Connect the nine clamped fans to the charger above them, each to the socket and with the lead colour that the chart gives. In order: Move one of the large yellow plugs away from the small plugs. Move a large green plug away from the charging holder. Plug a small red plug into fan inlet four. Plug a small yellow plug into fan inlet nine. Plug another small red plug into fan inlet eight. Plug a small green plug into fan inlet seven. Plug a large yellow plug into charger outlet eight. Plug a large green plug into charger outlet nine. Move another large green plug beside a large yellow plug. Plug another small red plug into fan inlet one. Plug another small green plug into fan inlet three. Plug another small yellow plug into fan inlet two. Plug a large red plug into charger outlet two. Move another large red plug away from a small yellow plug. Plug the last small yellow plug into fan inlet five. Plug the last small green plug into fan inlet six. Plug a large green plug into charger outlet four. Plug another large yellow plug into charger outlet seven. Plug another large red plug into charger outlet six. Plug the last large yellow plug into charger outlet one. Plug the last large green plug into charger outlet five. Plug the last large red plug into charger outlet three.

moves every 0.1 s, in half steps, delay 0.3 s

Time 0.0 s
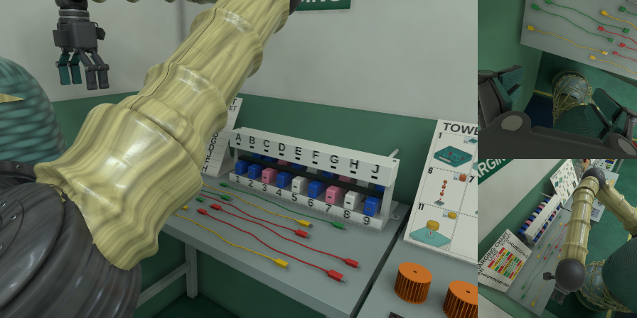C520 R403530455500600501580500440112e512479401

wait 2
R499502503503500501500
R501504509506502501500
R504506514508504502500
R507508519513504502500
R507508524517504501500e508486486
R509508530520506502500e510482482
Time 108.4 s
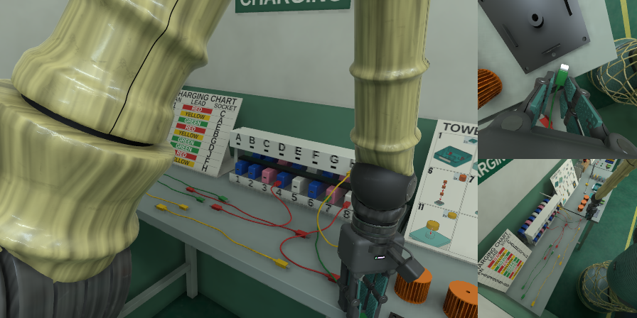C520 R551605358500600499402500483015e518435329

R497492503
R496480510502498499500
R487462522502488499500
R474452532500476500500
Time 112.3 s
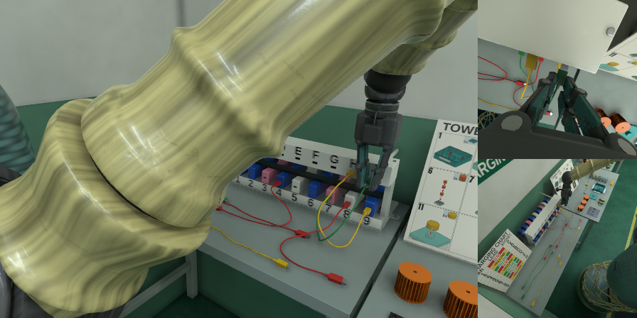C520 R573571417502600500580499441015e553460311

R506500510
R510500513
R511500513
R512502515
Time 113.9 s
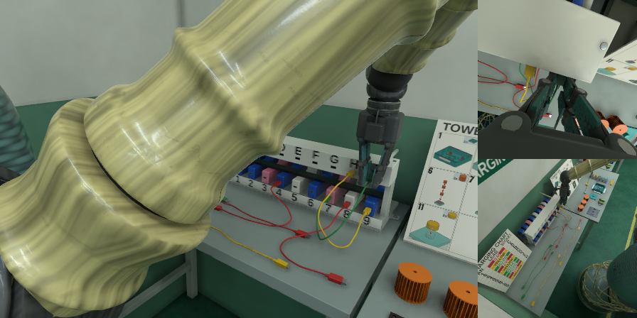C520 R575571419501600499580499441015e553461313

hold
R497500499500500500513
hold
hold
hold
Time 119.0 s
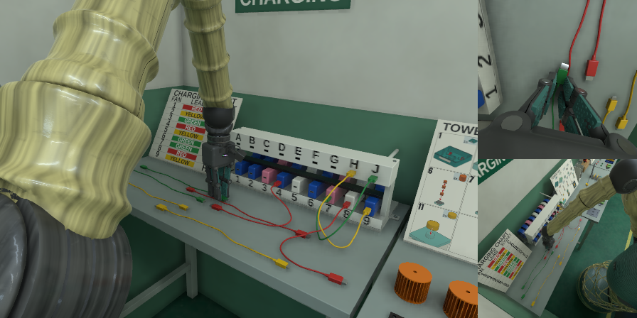C520 R486604463500600500425500434015e476451390

R435482444500498500500e464468463
R424492433500496500500
R421498430
R421502430498498501500
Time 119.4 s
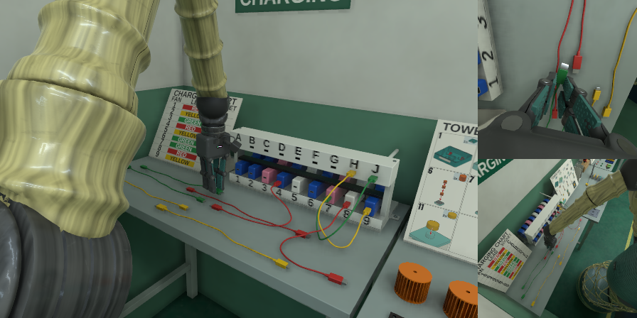C520 R481597458500600500425500434015e471445384

R427506436498498501500
R445514453e476492488
R464524469
R484532487
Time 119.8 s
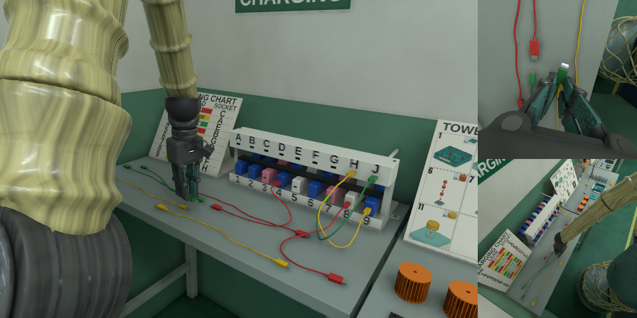C520 R464596444501600500426501432015e459439376

R494536496
R500528500
R500518500
R500508500500498500500
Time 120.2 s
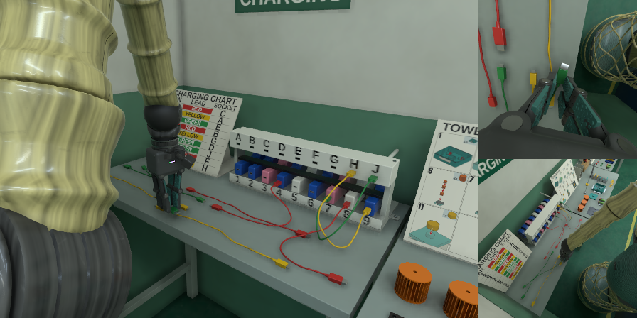C520 R456601436500600500427500432015e455439376

hold
hold
hold
hold
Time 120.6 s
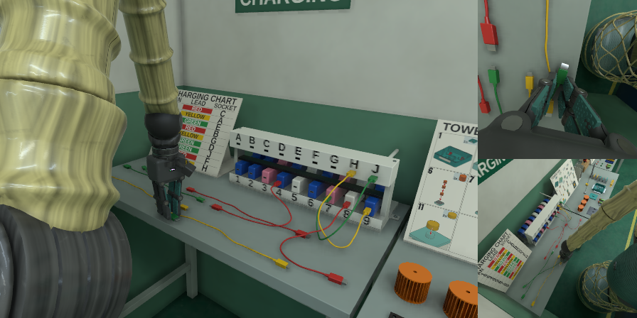C520 R456604436500600500427500432015e455441380

hold
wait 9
R500500500500500500500
hold
hold
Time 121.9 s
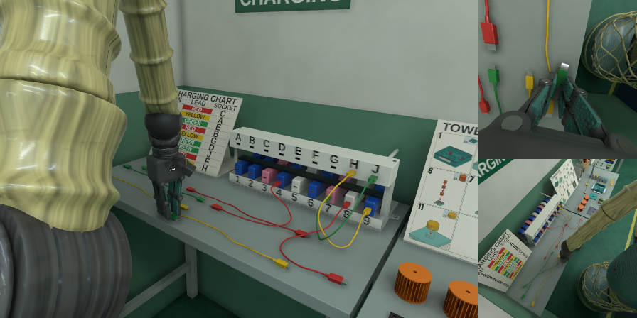C520 R456604436500600500427500432015e455441379

hold
R500500500
hold
hold
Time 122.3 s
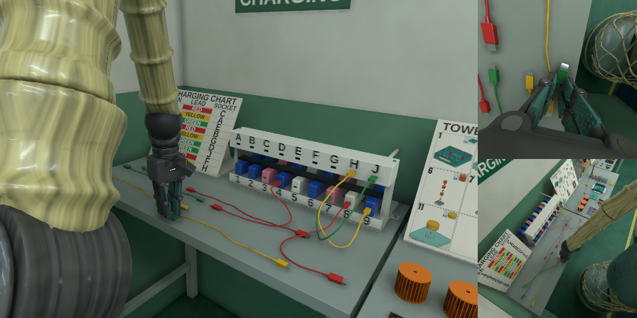C520 R456604436500600500427500432015e456441379

hold
R500500500500500500515
hold
hold
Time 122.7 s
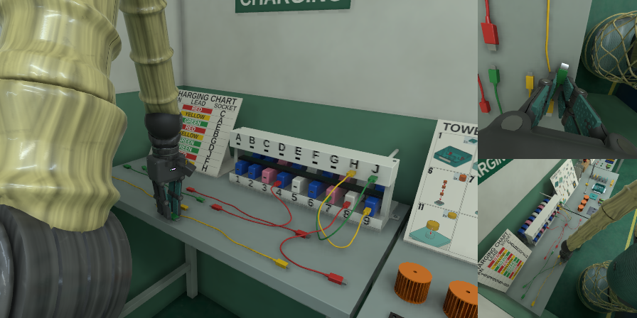C520 R456604436500600500427500432015e456441379

hold
R498498501
R498492501
R500484500499496498500
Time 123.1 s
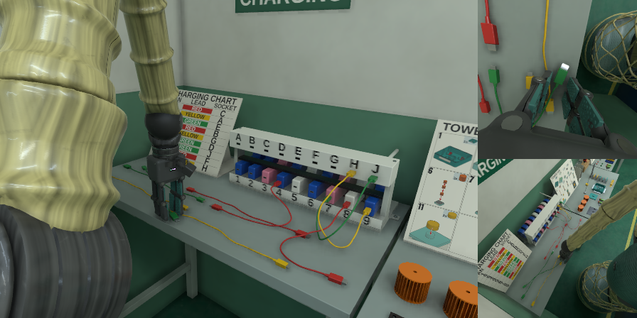C520 R456604436500600500427500432030e456441379

R501476504499484498500
R504474509498470501500
R507480517498452501500
R511492522499440498500
